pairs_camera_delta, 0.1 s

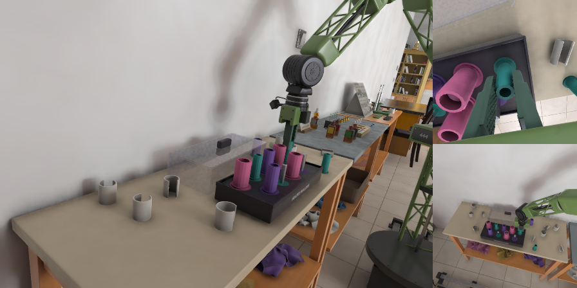R 223 16 895, -11 95 29, 59 -18 79, 22. Base. Camera 332, 11 -95 -29

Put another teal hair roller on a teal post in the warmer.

position x=+0 y=+3 z=+1 rotation rx=-0.1 ry=+0.0 rz=+0.1 grip=-5 | base forward=+0 left=+0 turn_left=+0.0
